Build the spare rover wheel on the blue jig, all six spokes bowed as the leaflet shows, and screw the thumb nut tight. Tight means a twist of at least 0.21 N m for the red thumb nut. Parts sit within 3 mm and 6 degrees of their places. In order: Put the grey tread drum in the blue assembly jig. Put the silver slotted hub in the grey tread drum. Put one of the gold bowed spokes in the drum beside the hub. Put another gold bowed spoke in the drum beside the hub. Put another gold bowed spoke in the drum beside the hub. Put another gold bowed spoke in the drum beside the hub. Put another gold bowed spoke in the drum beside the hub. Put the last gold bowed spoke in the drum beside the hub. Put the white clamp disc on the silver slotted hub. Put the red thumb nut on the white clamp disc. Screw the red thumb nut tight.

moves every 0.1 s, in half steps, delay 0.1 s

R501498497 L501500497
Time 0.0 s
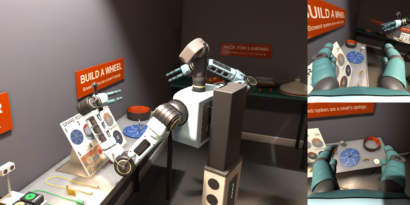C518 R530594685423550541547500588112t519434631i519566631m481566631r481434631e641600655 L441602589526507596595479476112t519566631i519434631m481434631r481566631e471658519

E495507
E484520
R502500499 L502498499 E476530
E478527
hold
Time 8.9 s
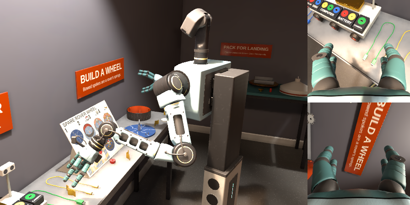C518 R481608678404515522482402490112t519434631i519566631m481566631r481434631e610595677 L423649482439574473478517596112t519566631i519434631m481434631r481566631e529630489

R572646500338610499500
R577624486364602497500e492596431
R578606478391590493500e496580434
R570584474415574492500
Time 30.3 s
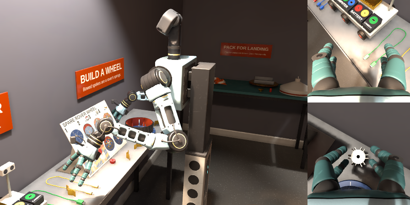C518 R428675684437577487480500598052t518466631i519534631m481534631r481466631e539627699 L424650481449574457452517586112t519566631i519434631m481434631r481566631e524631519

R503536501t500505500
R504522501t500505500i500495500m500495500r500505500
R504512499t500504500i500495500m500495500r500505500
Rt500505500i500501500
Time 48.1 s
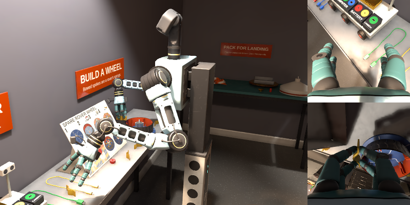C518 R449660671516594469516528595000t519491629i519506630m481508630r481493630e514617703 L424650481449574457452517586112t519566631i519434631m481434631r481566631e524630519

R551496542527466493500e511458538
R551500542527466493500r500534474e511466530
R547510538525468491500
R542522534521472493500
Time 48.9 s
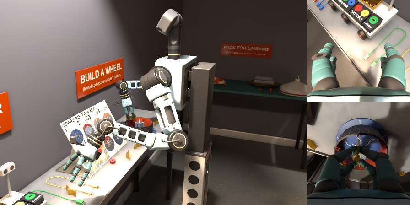C518 R462665683527596499487505599000t519491629i519506630m481508630r481493630e518609711 L424649481449574457452517586112t519566631i519434631m481434631r481566631e524630519

R502504499500500500500t499516492
hold
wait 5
R502504499502500499500
R504508501
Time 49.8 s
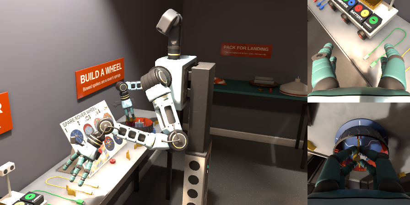C518 R462667683527596499487505599000t519491630i519506630m481508630r481493630e518610711 L424650481449574457452517586112t519566631i519434631m481434631r481566631e524630519

R504512501503498501500
R503514501
R502512499
R502510499
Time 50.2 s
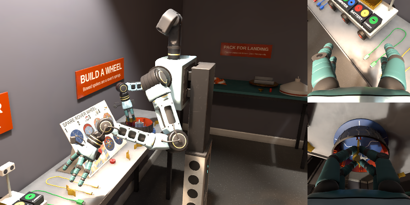C518 R462668683527596500486504599000t519491630i519506630m481508630r481493630e518610710 L424650481449574457452517586112t519566631i519434631m481434631r481566631e524630519

R499510498
R497510499
R497510499
R499510498
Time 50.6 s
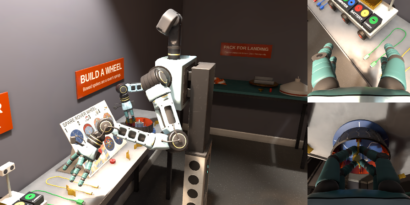C518 R461670683527596500486504599000t519491630i519506630m481508630r481493630e518611710 L424650481449574457452517586112t519566631i519434631m481434631r481566631e524630519

R502514499499500504500
R504518501499500509500
R504522501499500509500
R504524501498500507500
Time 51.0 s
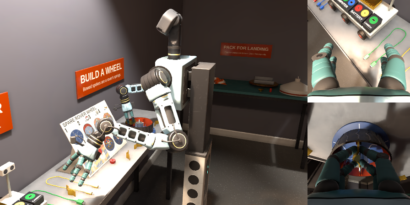C518 R461673683524597500486504599000t519491630i519506630m481508630r481493630e519612710 L424650481449574457452517586112t519566631i519434631m481434631r481566631e524631519

R503524501
R503522501
R503514501
hold
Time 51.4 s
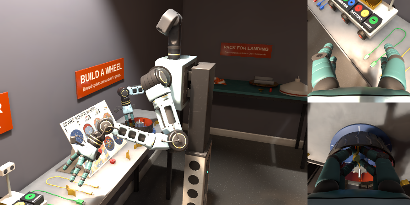C518 R461677683522597499486504599000t519491630i519506630m481508630r481493630e520612710 L424649481449574457452517586112t519566631i519434631m481434631r481566631e524631519

hold
R502500499
hold
Ri501474482m501473483r501525484
Rt499508497i501486493m501486493r501514494 L499500504501504497500t500488500i500512500m500512500r500488500
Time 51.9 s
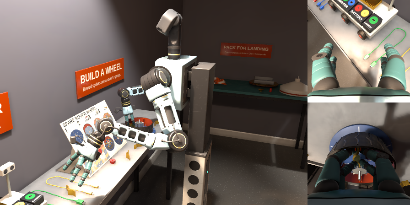C518 R462678683522597499486504599000t519491630i519506630m481508630r481493630e520613709 L424650481449574457452517586112t519566631i519434631m481434631r481566631e524630519

Rt500499500i500500501m500501500r500501500 L495500510504512494500
R502498499t500498500i500502500m500502500r500498500 L490502519506522492500t500489500i500511500m500511500r500489500
Rt500496500i500504500m500504500r500496500 L485504524509530488500t500489499i500510499m500510499r500490499
R503492501t500493500i500509499m500506500r500492500 L485504529509534488500t500489500i500511500m500511500r500489500
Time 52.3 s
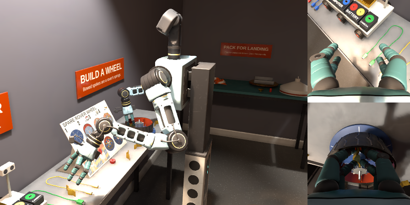C518 R462678683522597499486504599005t519488630i519509631m481511630r481490631e520613709 L422650484448578464462517591088t519552631i519447631m481447631r481553631e523630516

R503476501t499492501i500510500m500507501r500491500 L483504529511536488500t500489500i500511500m500511500r500489500
R502452499t499493501r500493500 L483504529509538490500t500488500i500512500m500512500r500488500
R502428499t500499500i500504500r500497500 L483504529509538490500t500488500i500511500m500511500r500489500
R502420506504502505500t500501500i500501500 L483506529510538492500t500488500i500511500m500511500r500489500e489482468
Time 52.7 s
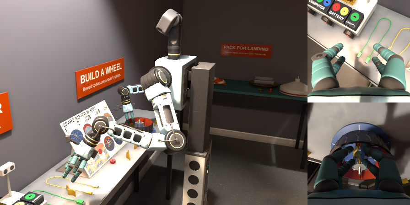C518 R462671683522598499486504599022t519480631i519518631m481517631r481482631e521611711 L419651489448583479483514598060t519537631i519460631m481460631r481539631e520627511

R502422516509506514500 L483506529511538494500t500488500i500512500m500512500r500488500e487484469
R500440530514510523500 L483506529509540497500t500488500i500512500m500512500r500488500
R499460539517514530500 L483504529510540499500t500489500i500512500m500512500r500488500
R499476545519516536500 L483504531511540500500t500494500i500512500m500512500r500488500
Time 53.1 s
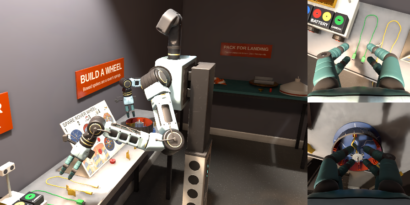C518 R461661686513599504489497599020t519482631i519518631m481518631r481482631e523607714 L416653494448585494504509600036t519524631i519472631m481472631r481528632e519625507

R500482547518516538500 L483504529511538500500t500496500i500506500m500506500r500494500
R500484547518516538500 L483504529510538503500i500502499m500502499r500498499
R497484546518516540500e555462523 L483504529510538505500t500494499i500506498m500506498r500493498
R497486546517516541500 L483506529509538507500t500499500i500502500m500502500r500498500
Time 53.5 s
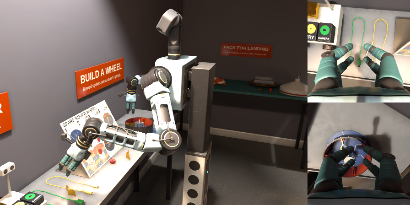C518 R460658694492599514501486599020t519482631i519518631m481518631r481482631e532603718 L413653500448585511526504596022t519518631i519480631m481480631r481520631e516624504

R499486545517516541500 L483506529509538507500
R500486547515514541500 L483506529510538509500t500502500
R500486547515514541500 L483506529510536511500
R498486547513514542500 L483508529511536513500
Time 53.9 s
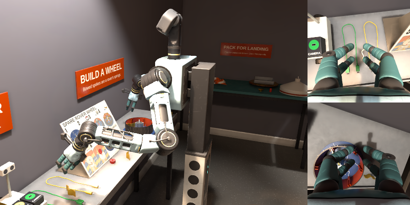C518 R459655702471592526515478596020t519482631i519518631m481518631r481482631e542596722 L409655505448581527547500588019t519517631i519482631m481482631r481518631e513623502

R497486546513514542500 L483514529509536514500
R498486543510512541500 L486532526508530512500
R499488539510510539500 L490558519505522509500
R500490530506506530500 L495572510504512505500
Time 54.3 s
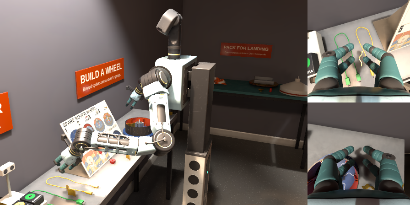C518 R458653711452581535528476593020t519482631i519518631m481518631r481482631e550589723 L406658510450576542564500577020t519518631i519482631m481482631r481518631e509624502

R502494516504504518500 L499570504
L503550501
hold
hold
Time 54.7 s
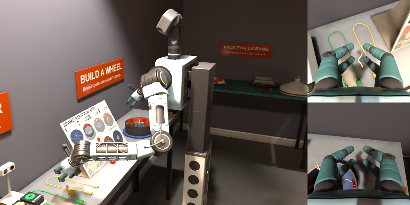C518 R457652714445574538533477592020t519482631i519518631m481518631r481482631e553585723 L406669512450574545567500575020t519518631i519482631m481482631r481518631e508627505

R502500499
L502500499
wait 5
L502498499
L504496499
hold
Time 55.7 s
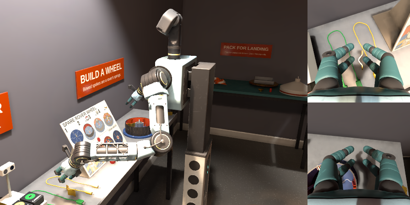C518 R457652714445574538533477592020t519482631i519518631m481518631r481482631e553585723 L406670511450574544566500575020t519518631i519482631m481482631r481518631e508627505

hold
hold
L500514500
L500532500
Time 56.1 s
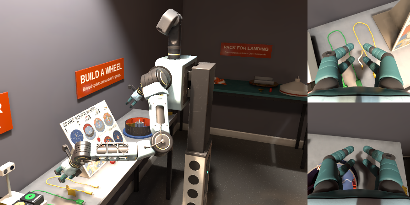C518 R457652714445574538533477592020t519482631i519518631m481518631r481482631e553585723 L406670511450574544566500575020t519518631i519482631m481482631r481518631e508627505

L498552501
L498562501501498502500t500495500i500505500m500505500r500494500
L500560500
L502550499i500506500m500506500r500494500
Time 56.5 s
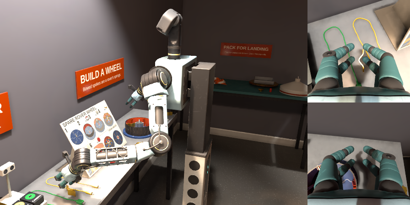C518 R457652713445574538533477592020t519482631i519518631m481518631r481482631e553585723 L405679511449574544566500575013t519514631i519485631m481485631r481515631e506629507

L502530499t500495500i500506500m500506500r500494500
Lt500495500i500505500m500506500r500494500
Lt500495500i500506500m500506500r500494500
Lt500495500i500506500m500506500r500494500
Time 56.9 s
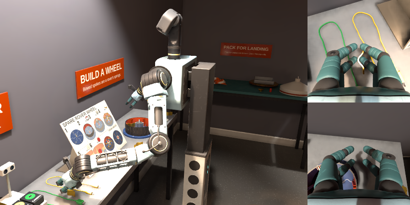C518 R457652714445574538533477592020t519482631i519518631m481518631r481482631e553585723 L405683511449574544566500575003t519509631i519490631m481490631r481509632e505629508

Lt500495500m500501499r500499499
Lt500495497i500509495m500511494r500488494
Lt500487492i500522486m500525485r500475485
L502496499t500492495i500515491m500518491r500482491
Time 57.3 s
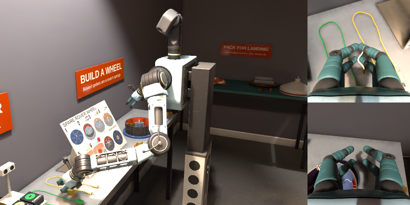C518 R457652714445574538533477592020t519482631i519518631m481518631r481482631e553585723 L405683511449574544566500575000t519506631i519494631m481491631r481508631e505629508

L502484499t500499499i500503498m500507497r500493497
L502468499t500501500i500501499m500505498r500495498
L502450499i500501499
L502440499
